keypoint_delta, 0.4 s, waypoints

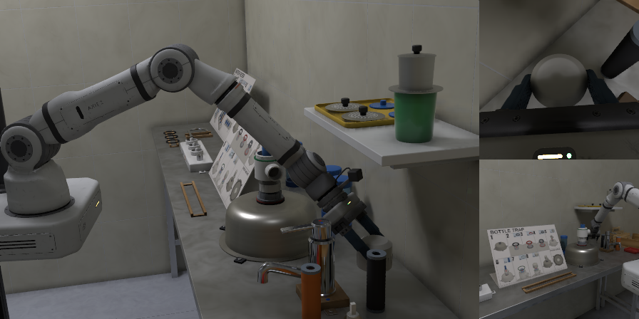R 269 563 1202, 61 70 -37, -51 -1 -86, 75. Base. Camera 1450, -1 28 96, 100 5 0

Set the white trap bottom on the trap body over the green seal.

R391403552494500490506500511 B500500500
